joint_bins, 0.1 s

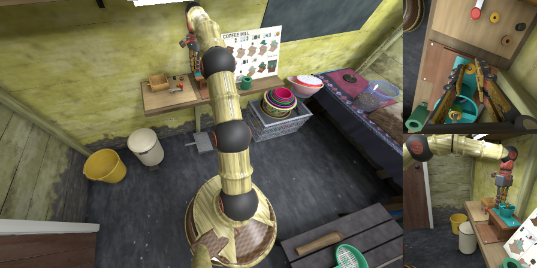R joints 23 45 7 44 0 85 62, 752 -297 920, 0 1 -100, 99 10 0, 23. Torso joints 6. Base. Camera 37 149 1484, 44 -30 -84, -56 -83 0

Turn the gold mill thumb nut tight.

128 128 128 128 128 128 128 74 128 128 128 128
